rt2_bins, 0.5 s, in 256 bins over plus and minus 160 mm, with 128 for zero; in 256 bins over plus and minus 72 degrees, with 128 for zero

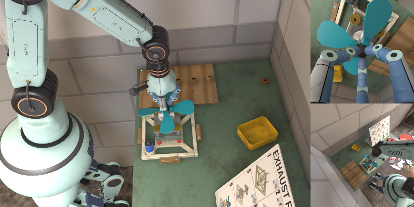R 339 -68 167, 1 0 -100, 30 95 1, 12, tips 0 -13 145, 12 7 145, -13 8 146. Base. Camera 215 -779 1035, 8 64 -77, 96 -25 -10

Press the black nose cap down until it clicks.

0 128 128 135 128 128 128 229 128 128 128 128 128 128 128 128 128 128 128 128
